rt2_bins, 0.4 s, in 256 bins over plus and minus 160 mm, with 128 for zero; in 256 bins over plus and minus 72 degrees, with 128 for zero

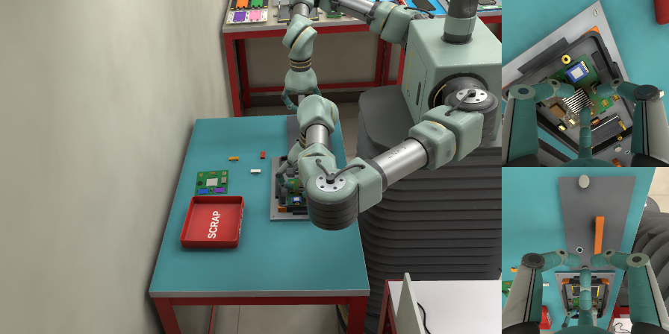R 390 -123 95, 0 0 -100, -87 49 0, 17, tips 0 -16 133, 14 9 133, -14 9 132. L 402 147 25, 20 0 -98, 98 0 20, 36, tips 0 26 132, 23 -13 132, -23 -13 132. Base. Camera 403 1055 825, 10 -78 -62, -99 -6 -9

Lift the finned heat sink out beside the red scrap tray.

0 128 128 128 128 128 128 225 128 128 128 128 128 128 128 128 128 128 128 128 128 128 128 225 128 125 127 124 130 126 131 129 127 128 128 128
